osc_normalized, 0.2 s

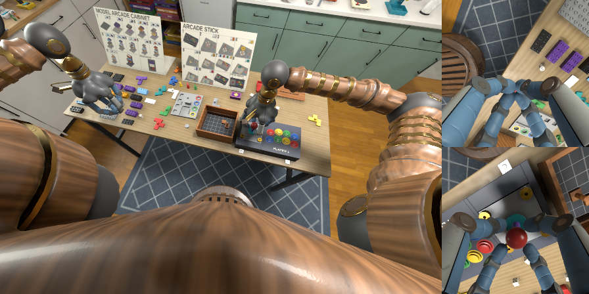R 486 -109 915, 0 -1 -100, 99 13 0, 44, tips 0 -32 179, 31 0 179, 0 31 178, -31 0 179. L 454 519 988, 0 0 -100, 35 94 0, 5, tips 0 12 178, 13 0 177, 0 -12 178, -11 0 178. Base. Camera 85 17 1520, 41 4 -91, 11 -99 1

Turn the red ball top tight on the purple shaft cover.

[0.000, 0.001, 0.002, -0.001, -0.003, 0.594, 0.55, 0.000, 0.000, 0.000, 0.000, 0.000, 0.000, 0.000, 0.000, 0.000, 0.000, 0.000, 0.000, 0.000, 0.000, 0.000, 0.000, 0.000, 0.000, 1.00, 0.000, 0.000, 0.000, 0.000, 0.000, 0.000, 0.000, 0.000, 0.000, 0.000, 0.000, 0.000, 0.000, 0.000, 0.000]
